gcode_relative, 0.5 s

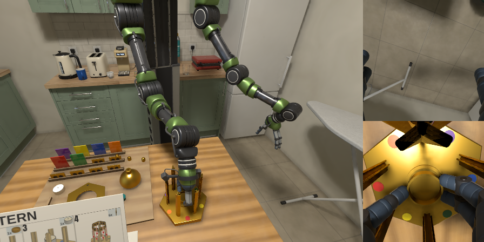R 722 -243 909, -4 -5 -100, -97 25 3, 37, tips 0 -27 145, 12 27 147, -12 27 147. L 568 399 839, 0 0 -100, -100 0 0, 126, tips 0 75 145, 12 -74 147, -12 -74 147. Base. Camera 1056 -428 1484, -75 38 -54, 45 89 1

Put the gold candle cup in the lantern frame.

T1 G91 G1 X-0.6 Y-0.8 Z-4.3 A0.0 B0.0 C0.0 S22.3
